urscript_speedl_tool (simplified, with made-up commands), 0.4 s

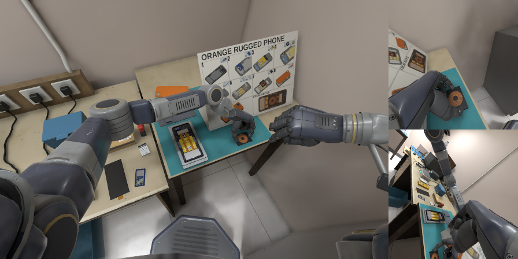R 203 381 226, -37 89 27, -88 -43 20, 0, tips 21 44 80, 17 48 124, 6 43 74, -10 40 66, -22 39 60. L 195 585 357, 16 91 -39, -93 1 -37, 29, tips 16 -17 125, 15 -77 125, 6 -44 64, -10 -42 57, -21 -41 52. Base. Head 6 56. Camera 603, 0 83 56, 100 0 0

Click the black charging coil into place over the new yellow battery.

right: speedl(in_tool([0.000, 0.000, 0.000, 0.00, 0.00, 0.00]), a=5)
right: rq_move(255)
right: set_thumb([0.000, 0.000, 0.000])
right: set_index([0.000, 0.000, 0.000])
right: set_middle([0.000, 0.000, 0.000])
right: set_ring([0.000, 0.000, 0.000])
right: set_little([0.000, 0.000, 0.000])
left: speedl(in_tool([0.019, 0.006, -0.039, 0.00, 0.00, 0.00]), a=5)
left: rq_move(218)
left: set_thumb([0.000, 0.000, 0.000])
left: set_index([0.000, 0.000, 0.000])
left: set_middle([0.000, 0.000, 0.000])
left: set_ring([0.000, 0.000, 0.000])
left: set_little([0.000, 0.000, 0.000])
set_base([0.000, 0.000, 0.000])
set_head([0.00, 0.00])
